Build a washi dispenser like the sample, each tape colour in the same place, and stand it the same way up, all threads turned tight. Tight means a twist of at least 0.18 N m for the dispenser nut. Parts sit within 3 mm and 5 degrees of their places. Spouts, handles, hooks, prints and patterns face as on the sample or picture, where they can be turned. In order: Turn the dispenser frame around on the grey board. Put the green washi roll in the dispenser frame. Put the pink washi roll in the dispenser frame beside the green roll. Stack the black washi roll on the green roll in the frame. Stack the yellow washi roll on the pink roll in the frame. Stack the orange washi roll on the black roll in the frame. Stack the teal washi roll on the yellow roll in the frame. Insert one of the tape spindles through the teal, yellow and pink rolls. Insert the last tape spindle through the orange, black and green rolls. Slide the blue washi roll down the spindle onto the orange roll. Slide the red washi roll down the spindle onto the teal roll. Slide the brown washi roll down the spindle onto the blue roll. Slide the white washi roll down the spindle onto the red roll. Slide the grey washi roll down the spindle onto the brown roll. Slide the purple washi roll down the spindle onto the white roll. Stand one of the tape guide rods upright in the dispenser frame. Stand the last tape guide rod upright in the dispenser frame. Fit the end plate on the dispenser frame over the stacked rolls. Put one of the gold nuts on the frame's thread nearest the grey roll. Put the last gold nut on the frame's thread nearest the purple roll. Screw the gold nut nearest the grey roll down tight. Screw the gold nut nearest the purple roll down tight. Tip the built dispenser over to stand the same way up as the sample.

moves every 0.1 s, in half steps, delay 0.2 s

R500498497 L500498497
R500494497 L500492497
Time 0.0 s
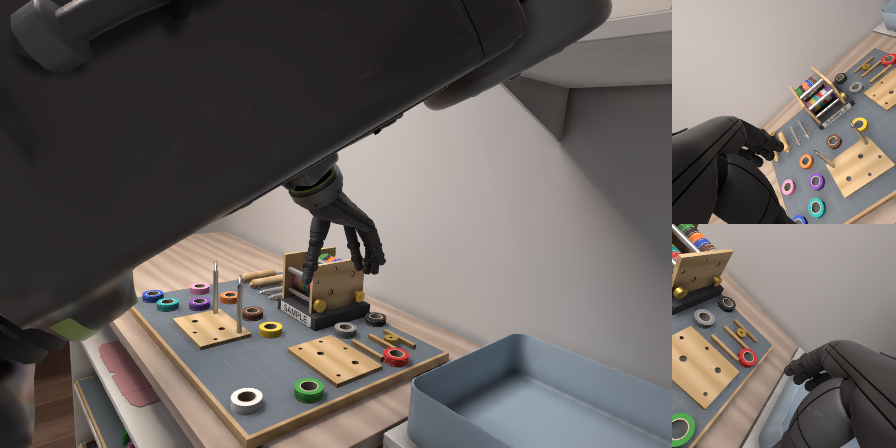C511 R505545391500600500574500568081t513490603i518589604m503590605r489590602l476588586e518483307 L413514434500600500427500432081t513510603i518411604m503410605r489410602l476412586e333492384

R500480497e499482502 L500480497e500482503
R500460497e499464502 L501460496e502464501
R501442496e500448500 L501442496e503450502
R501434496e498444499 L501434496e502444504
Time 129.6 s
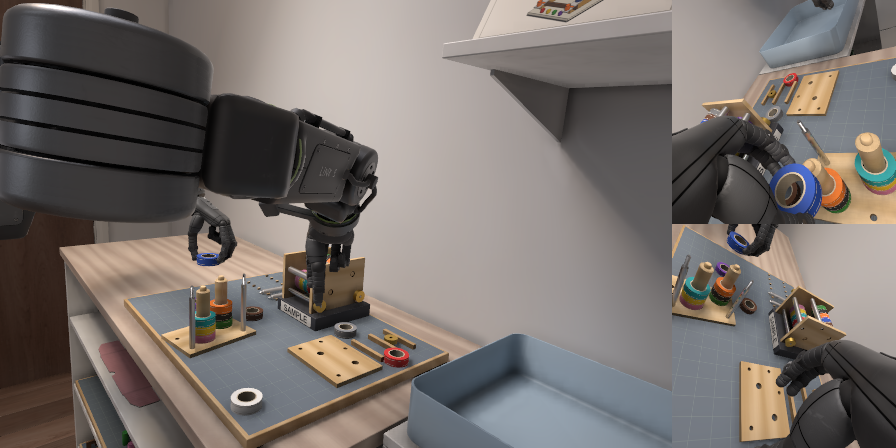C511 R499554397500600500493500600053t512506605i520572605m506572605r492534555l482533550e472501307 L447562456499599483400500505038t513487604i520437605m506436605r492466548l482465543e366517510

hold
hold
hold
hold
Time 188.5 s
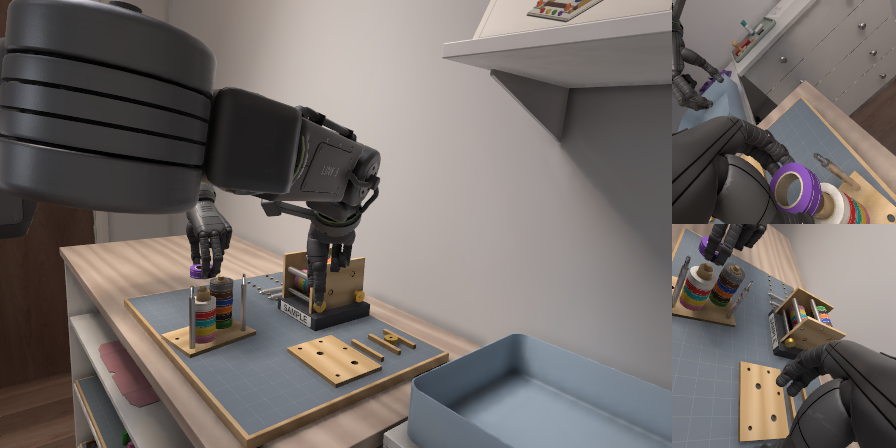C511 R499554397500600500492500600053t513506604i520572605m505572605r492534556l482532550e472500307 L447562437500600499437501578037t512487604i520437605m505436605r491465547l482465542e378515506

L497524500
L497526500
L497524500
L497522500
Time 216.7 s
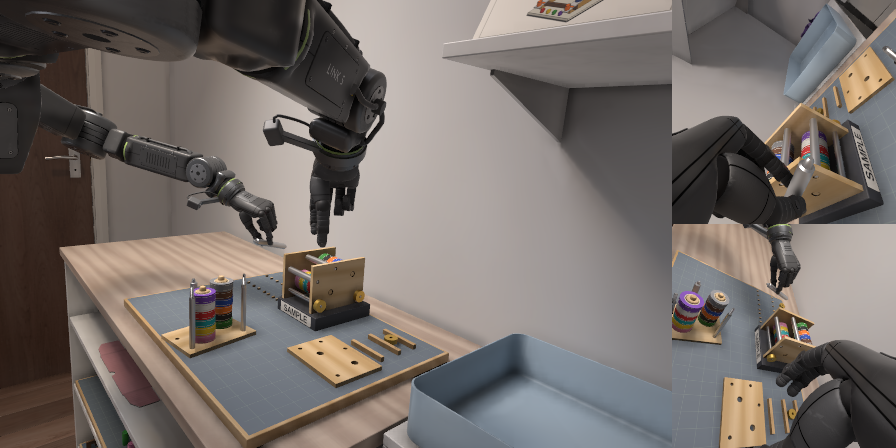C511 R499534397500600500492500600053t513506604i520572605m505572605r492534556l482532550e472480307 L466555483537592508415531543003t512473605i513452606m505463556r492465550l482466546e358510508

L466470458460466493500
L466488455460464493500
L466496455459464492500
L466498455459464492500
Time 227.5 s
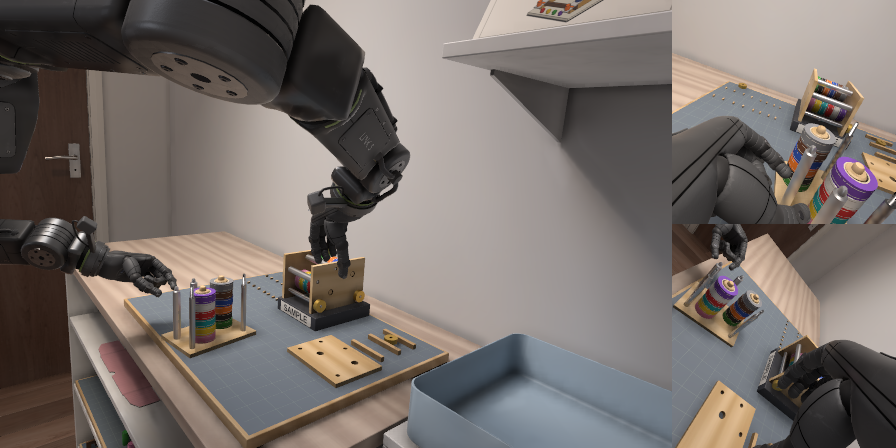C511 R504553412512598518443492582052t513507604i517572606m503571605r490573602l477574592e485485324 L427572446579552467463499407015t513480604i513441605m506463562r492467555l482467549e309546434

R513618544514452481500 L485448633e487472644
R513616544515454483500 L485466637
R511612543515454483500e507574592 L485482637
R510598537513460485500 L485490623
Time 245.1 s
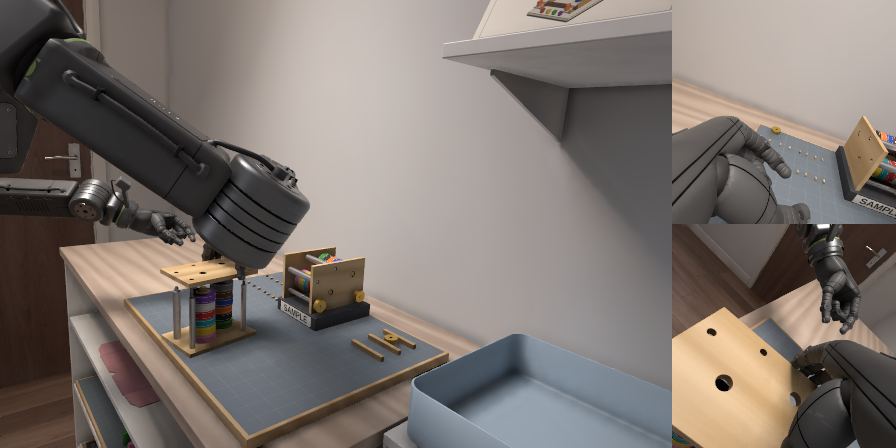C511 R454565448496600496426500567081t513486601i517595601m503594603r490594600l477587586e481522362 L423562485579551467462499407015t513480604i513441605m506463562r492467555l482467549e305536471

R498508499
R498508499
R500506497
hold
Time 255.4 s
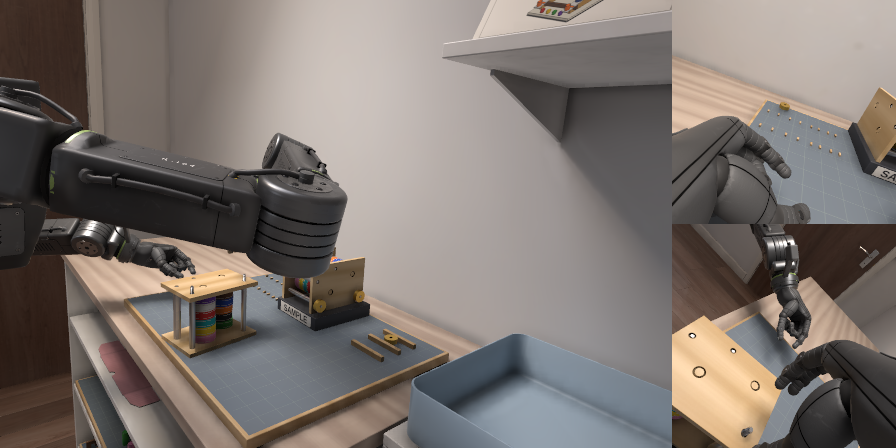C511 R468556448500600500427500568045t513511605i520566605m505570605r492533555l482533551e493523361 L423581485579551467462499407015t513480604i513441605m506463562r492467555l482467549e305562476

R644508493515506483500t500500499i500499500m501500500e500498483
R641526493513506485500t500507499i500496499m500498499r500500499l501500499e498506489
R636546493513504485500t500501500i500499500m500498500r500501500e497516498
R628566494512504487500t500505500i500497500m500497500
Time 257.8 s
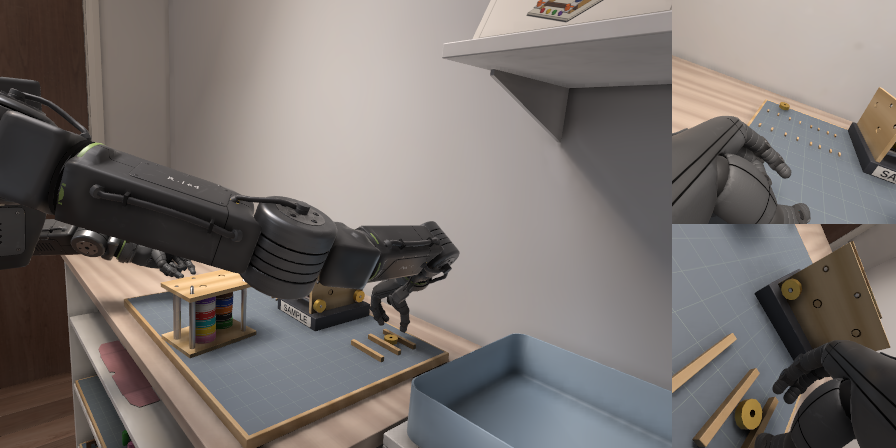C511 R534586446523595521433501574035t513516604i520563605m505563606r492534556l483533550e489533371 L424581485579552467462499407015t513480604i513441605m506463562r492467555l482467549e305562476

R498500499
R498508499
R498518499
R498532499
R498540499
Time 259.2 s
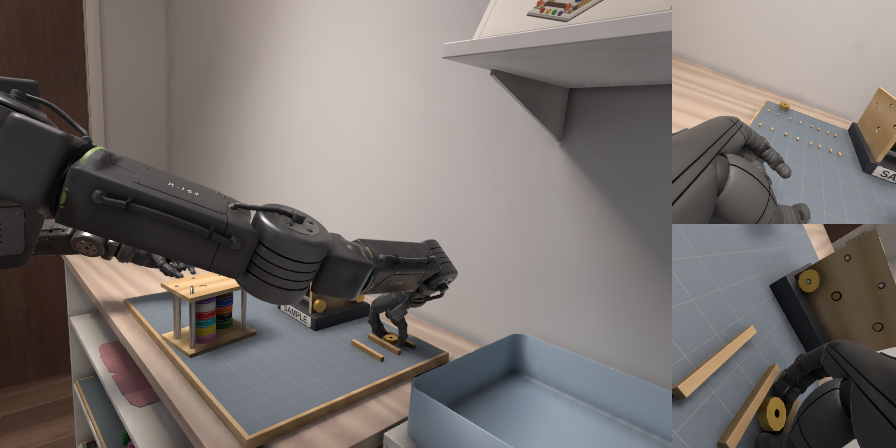C511 R534594446522595521432499574035t513516604i520563605m505563606r492534556l483533550e488536374 L423581485579551467462499407015t513480604i513441605m506463562r492467555l482467549e305562476

Rt500504500i500495500m500496500
Rt500503500i500495500m500496500
Rt500503500i500495500m500495500
Rt500504500i500494500m500495500
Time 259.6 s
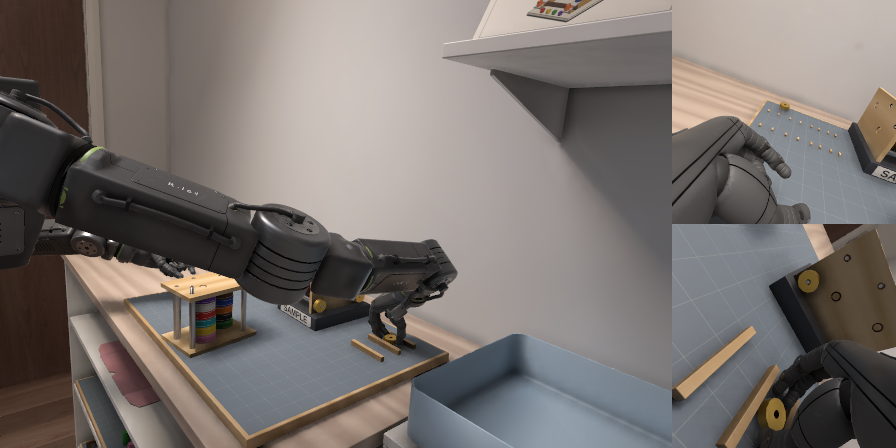C511 R534594446522595521432499574026t513521604i520561606m505557605r492534556l483533550e488536374 L423581485579551467462499407015t513480604i513441605m506463562r492467555l482467549e305562476

Rt500499500i500493499m500500501
Ri500492499m500501500
Ri500492499
hold
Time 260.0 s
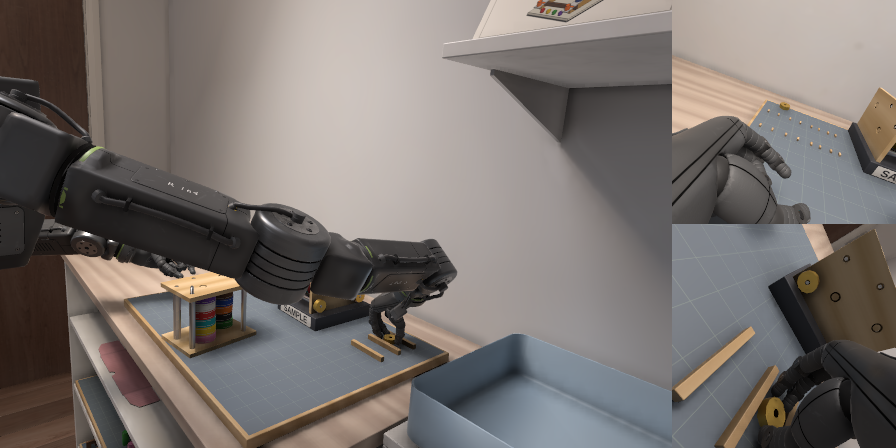C511 R534593446522595521432499574022t513521605i520558606m505555606r492534556l483533550e488536374 L423581485579551467462499407015t513480604i513441605m506463562r492467555l482467549e305562476

Ri500493500
Ri500493500
Ri500492499
Ri500490499
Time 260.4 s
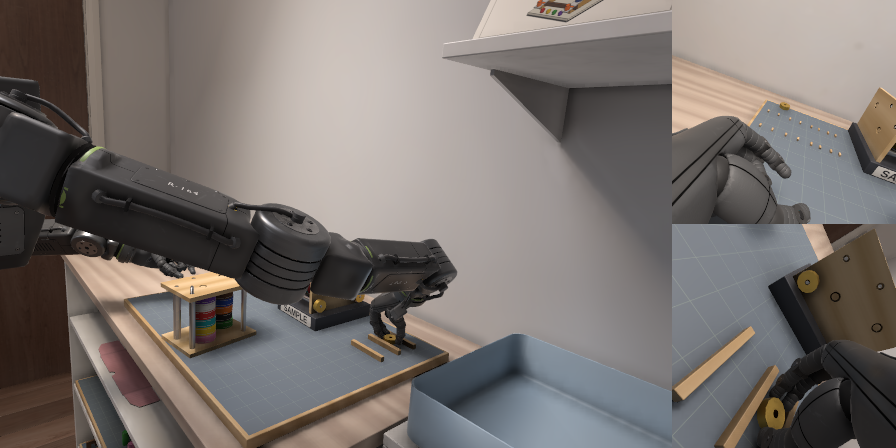C511 R534593446522595521432499574022t513520604i520555606m505555606r492534556l483533550e488536374 L423581485579551467462499407015t513480604i513441605m506463562r492467555l482467549e305562476

Rt500503499i499494498m500498499
Rt500508499i499492498m500496499r500500499
Rt501513497i498491497m500494498r500500497l500500498
Rt502513497i498490496
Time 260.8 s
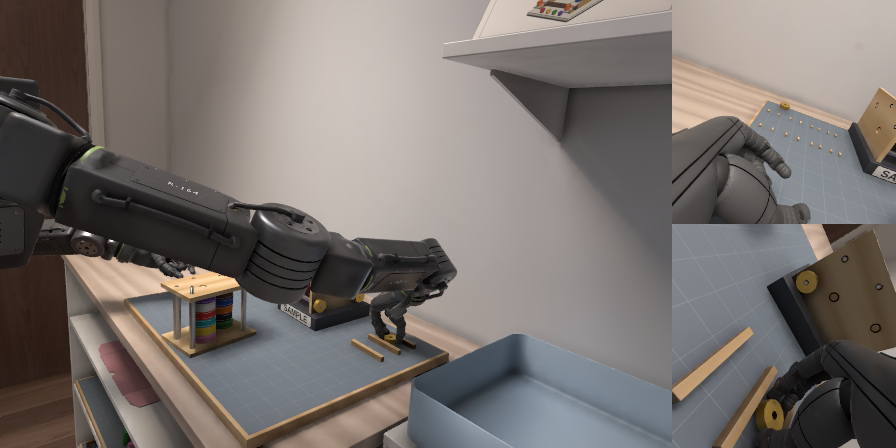C511 R534593446522595521432499574021t512520604i520553607m505554605r492534556l483533550e488536374 L423581485579551467462499407015t513480604i513441605m506463562r492467555l482467549e305562476

R500494497i498488496m500495498l500500498
R492480497500498497500r500500498l500500498
R472458497500490497500r500500498e513482462
R445436497500482497500t502509498i499491497m500498499r500500498l500500498
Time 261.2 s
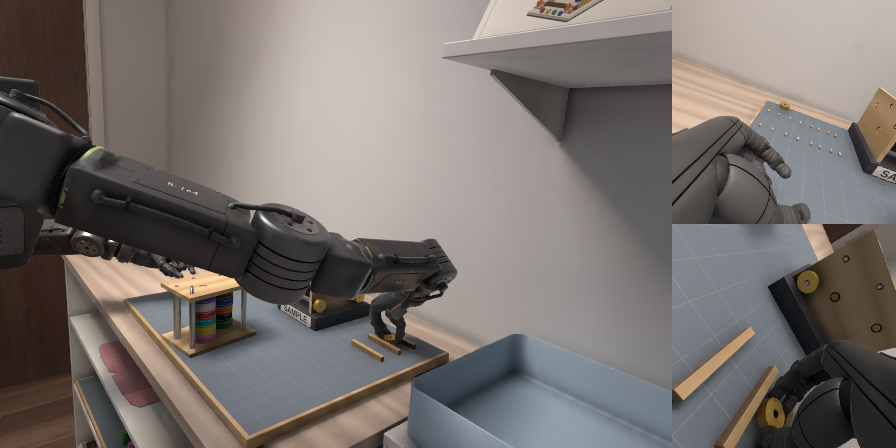C511 R534593446522595521432499574018t512522604i520553606m506552604r492534553l482533547e488536373 L423581485579551467462499407015t513480604i513441605m506463562r492467555l482467549e305562476

R415422498500472500500i499492498r500500498
R395414498500466500500t502511498i498491498r500500498l500501498
R385412498499462502500t502512497i498491497m499497499r500500498
R382410499499462502500t502513497i498490497m499496499r500501498l500501498
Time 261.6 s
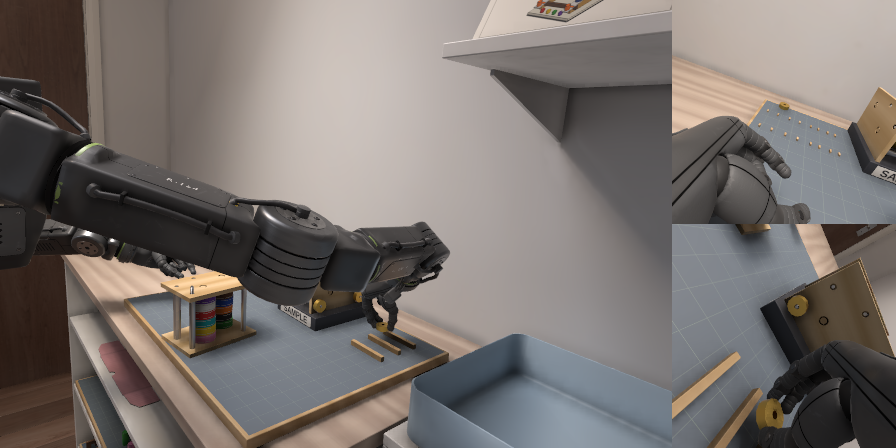C511 R525584446521595523426500567018t512521604i521552606m506552604r492533550l482533545e490532364 L424581485579551467462499407015t513480604i513441605m506463562r492467555l482467549e305562476

R382410499499462502500e509468474
R382410499499460502500i498489497l500501499e510456483
R380414499500458500500m500499500r500501499e511446491
R375422498499458502500e511442498
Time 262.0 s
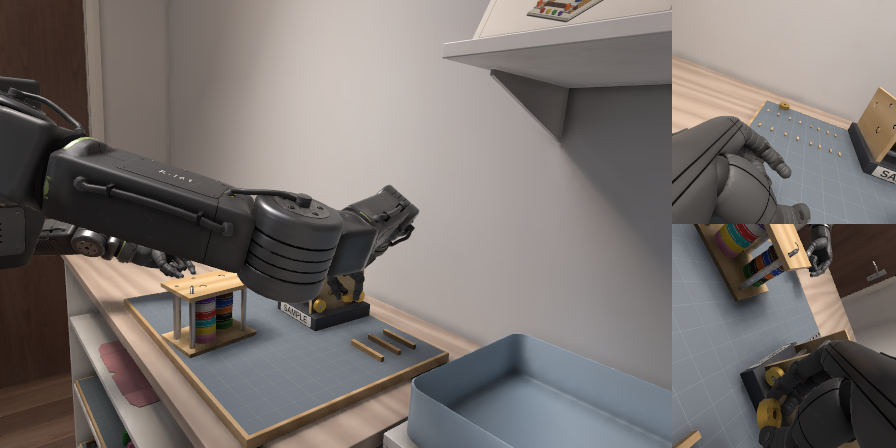C511 R507570447516595527414501550017t512522604i521553607m505550604r492534548l482535543e492527358 L424581485579551467462499407015t513480604i513441605m506463562r492467555l482467549e305562476

R367442500499456502500e509448509
R362460499499454502500e506462519
R362480499499454502500t503513497i497488496r499501499e503480527
R370494499499454502500e500498530
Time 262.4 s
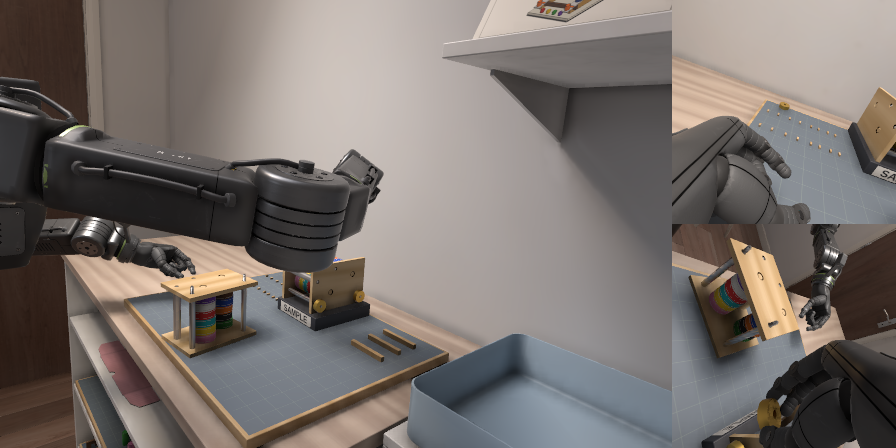C511 R487558447510595529404501529016t512522604i521553607m505550604r492535547l482535543e493519358 L424581485579551467462499407015t513480604i513441605m506463562r492467555l482467549e305562476

R392516498499462502500e499510529
R420532498500472503500e497518528
R451532499
Rt503509498i498490497m500501500
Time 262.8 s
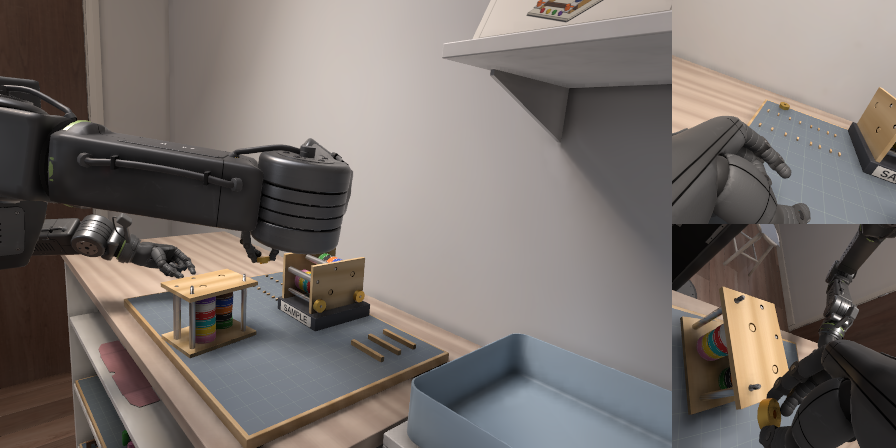C511 R468558447503595530400501507016t512522604i521553607m505550604r491536547l482535543e493519362 L423581485579551467462499407015t513480604i513441605m506463562r492467555l482467549e305562476

hold
hold
Rt503509498
hold
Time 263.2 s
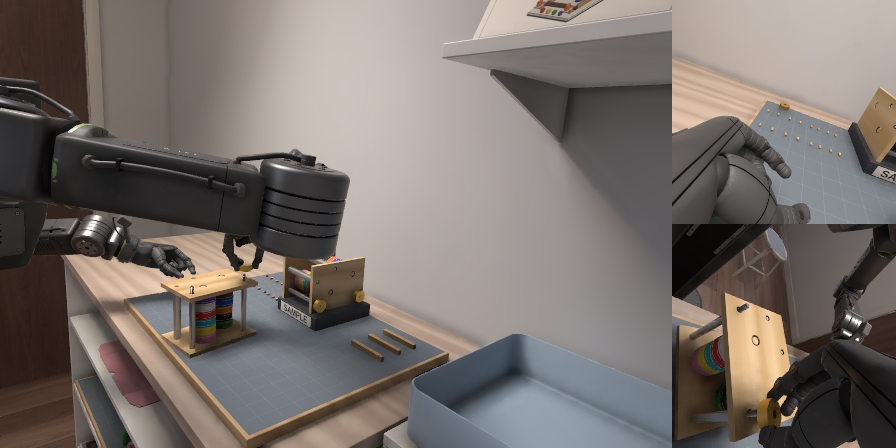C511 R464562447501595531400500502017t512522604i521553607m505550604r491536547l482535543e493520363 L424581485579552467462499407015t513480604i513441605m506463562r492467555l482467549e305562476

hold
hold
R501500498
hold
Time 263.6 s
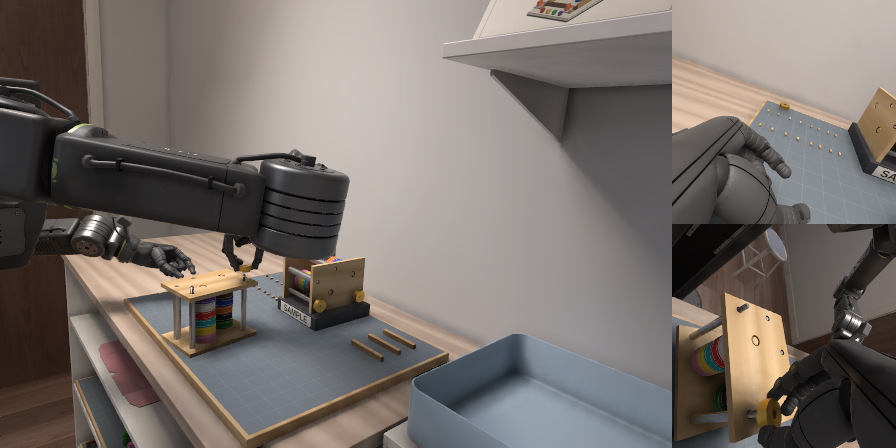C511 R464562447501595531400500502017t513522605i521553607m505551604r491536547l482535543e493520363 L423581485579552467462499407015t513480604i513441605m506463562r492467555l482467549e305562476

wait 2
R500492497502500501500
R498486496506500505500
R498488496512500511500
R497492493517500517500
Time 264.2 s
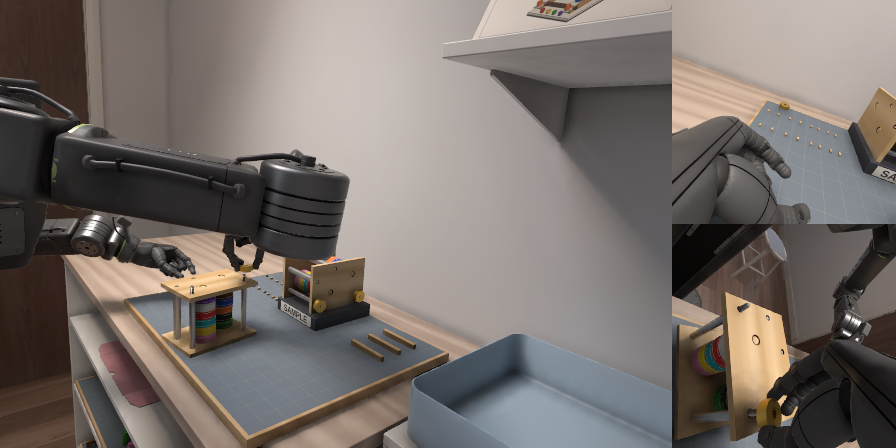C511 R464561447500595531400499502017t513522605i521553607m505551604r491536547l482535543e493520363 L423581485579551467462499407015t513480604i513441605m506463562r492467555l482467549e305562476

R497498493518500520500
R499498494515500516500
R500500497510500510500
hold
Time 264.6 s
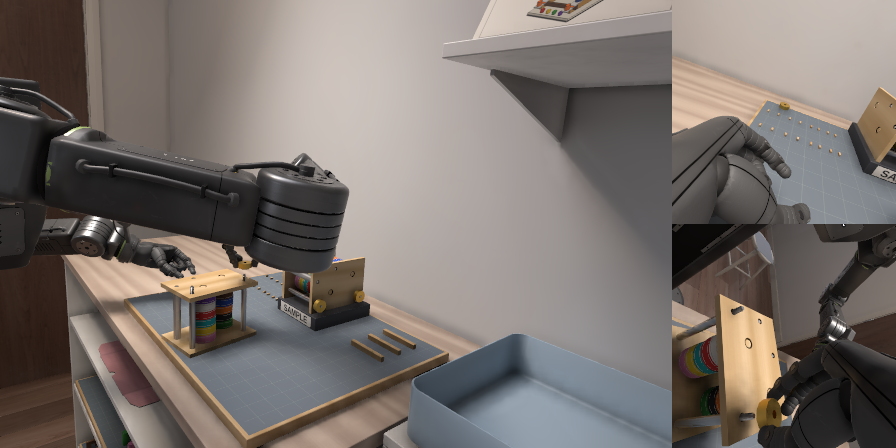C511 R463560447491591540401490502017t513522605i521553607m505551604r491536547l482535543e493523358 L423581485579552467462499407015t513480604i513441605m506463562r492467555l482467549e305562476

hold
R498498499
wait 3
R498502499
R497504498
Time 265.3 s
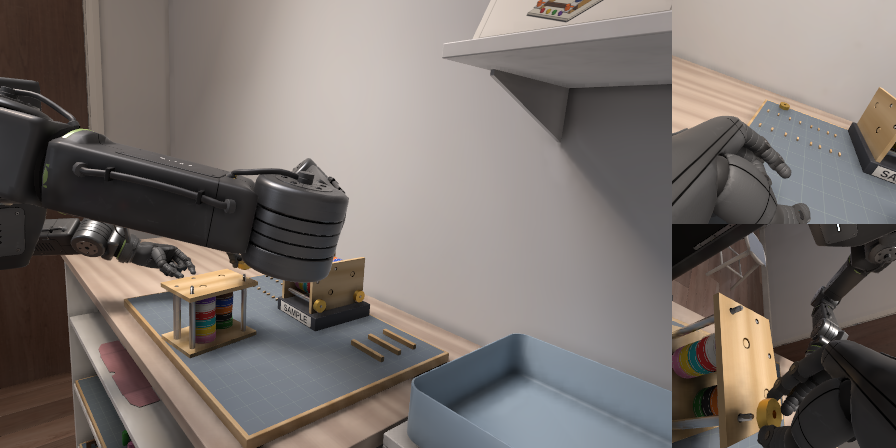C511 R463560447490590542401488501017t513522605i521553607m505551604r491536547l482535543e492524358 L423581485579552467462499407015t513480604i513441605m506463562r492467555l482467549e305562476

R497510498500500503500
R497512498
R498512499
R498510499
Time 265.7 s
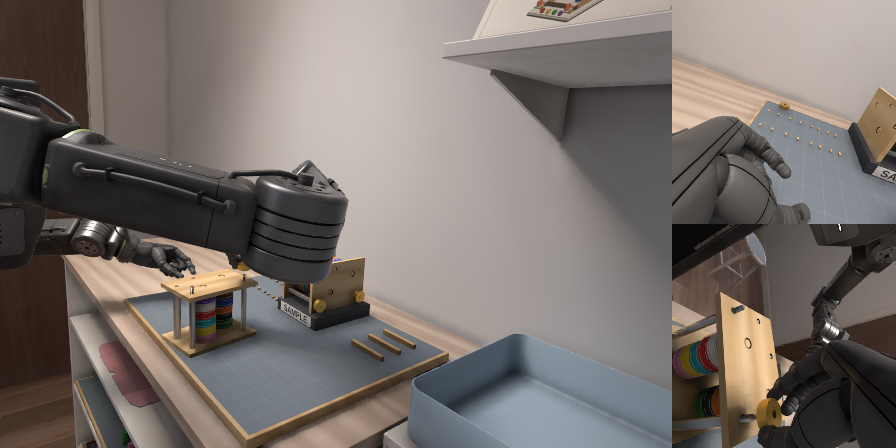C511 R463562447489590542401487501017t513522605i521553607m505551604r491536547l482535543e492525358 L423581485579551467462499407015t513480604i513441605m506463562r492467555l482467549e305562476

R498508499
R498508499
R498508499
R498508499
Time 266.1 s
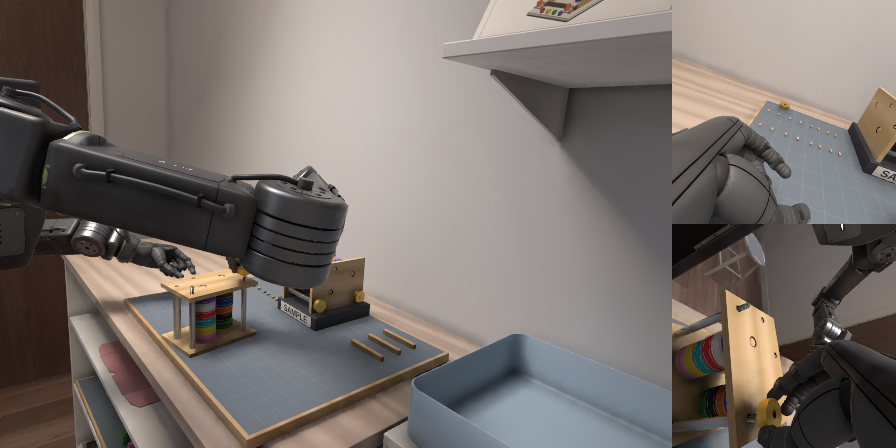C511 R463563447488590542401487501017t513522605i521553607m505551604r491536547l482535543e492526358 L423581485579552467462499407015t513480604i513441605m506463562r492467555l482467549e305562476

R498508499
R497508498
R497508498
Rm500499500
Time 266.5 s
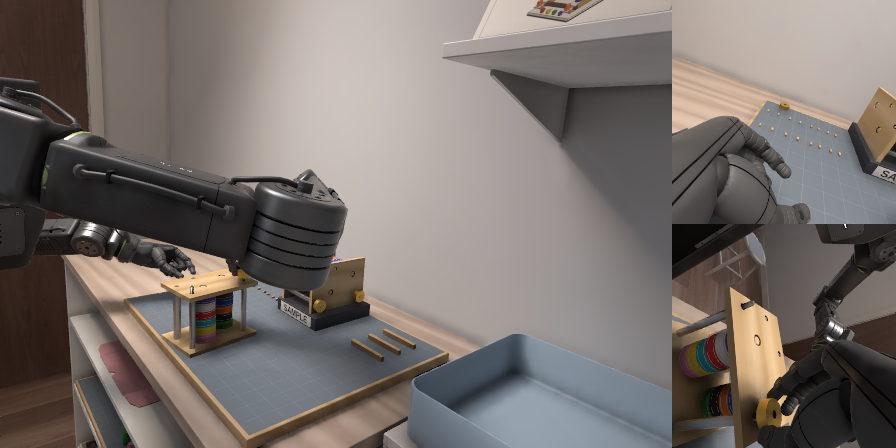C511 R463565447488590542401487501017t513522605i521553607m505551604r491536547l482535543e492526358 L423581485579552467462499407015t513480604i513441605m506463562r492467555l482467549e305562476

Rt502509498i498491497r500500501
Rt502507498i498492497m501500500l501499501
Rt502509498
Rt502511498m500499500
Rt503512497i499491497
Rt503514497m500498499l500500499
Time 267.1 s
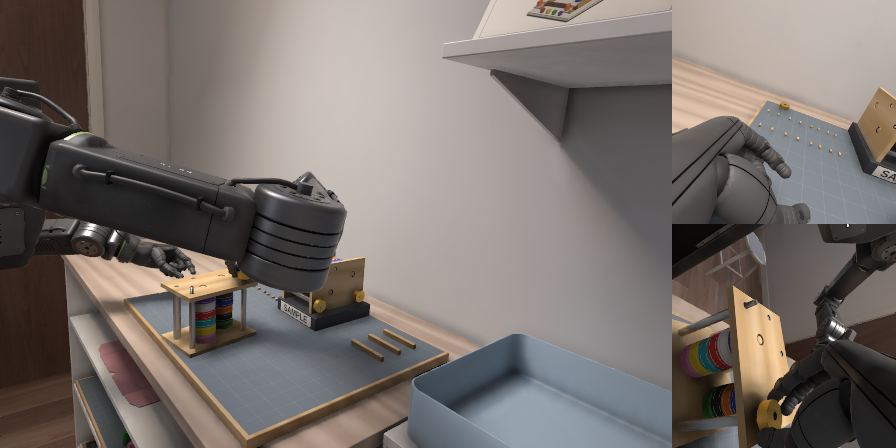C511 R463565447489590542401487501017t512521604i521552606m505550604r491536548l482535544e492527358 L424581485579552467462499407015t513480604i513441605m506463562r492467555l482467549e305562476

Rr500501499 Lt500501501i500499501m500500501
Ri498490497 Lt500508502i501491502m499500510
Lt500518501i503482501m498490527
Lt500525499i506475499m497469539
Lt500523497i505481498m500452531
Li504488497
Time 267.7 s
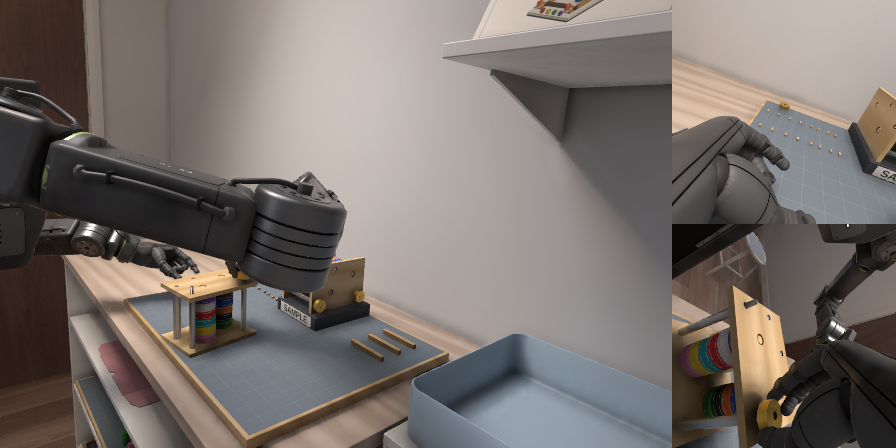C511 R463565447489590542401487501017t512521604i520552606m505550604r491536547l482535543e492527358 L423581485579551467462499407045t512496606i516423607m504454591r492467555l482467549e305562476

Lm502475502
hold
hold
hold
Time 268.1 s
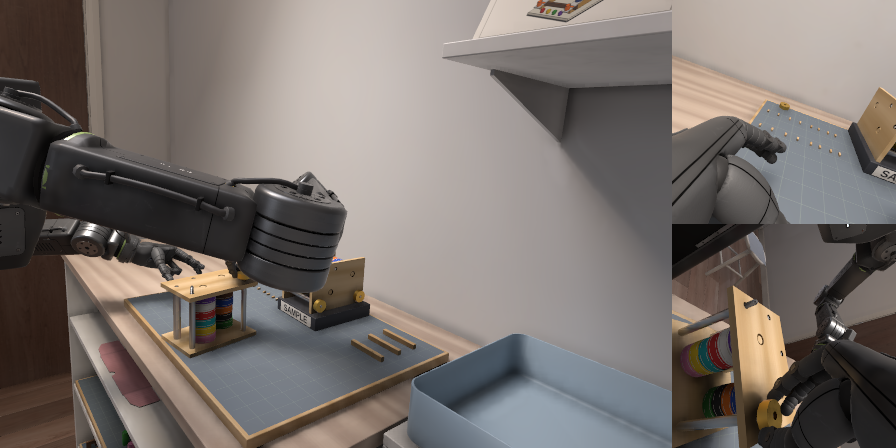C511 R463565447489590542401487501017t512521604i520552606m505550604r491536547l482535543e492527358 L423581485579552467462499407081t512510603i519414605m505412605r492467555l482467549e305562476

Rt503511497i498492497 Lt500493501i500501500m501502500
Rt501504499i499497499m500499500 Lt500487501i500506500m500508500
Rt500499500i500501500m500501500 Lt500484501i501509500m500512500
Rt500499500i500501500 Lt500486500i501508499m500512500
Rt500499500i500502500m500503500 Lt500486500i500508499m500512500
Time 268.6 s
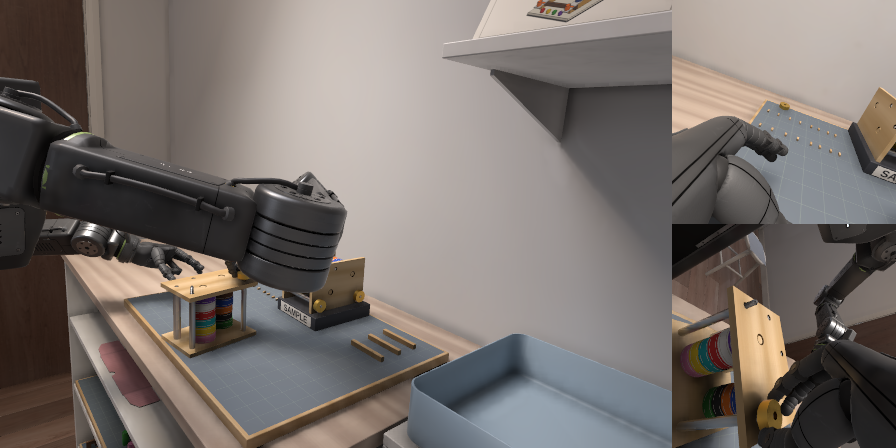C511 R463565447489590542401487501019t512520604i520553606m505550604r491536547l482535543e492527358 L423581485579551467462499407066t513499604i520421606m505418605r492467555l482467549e305562476

Rt500498500i500502500m500503500 Lt500493500i500510500m500512500
Rt500495500i500506500m500507501r500500501l500500501 Lt500498500m500508500
Rt501493500i500510499m500510501r500498503l500500502 Lt500494500i500501500m500501500r500500499
Rt501496500r500497504l500499502 Lt500499500i500501500m500501500r500499500
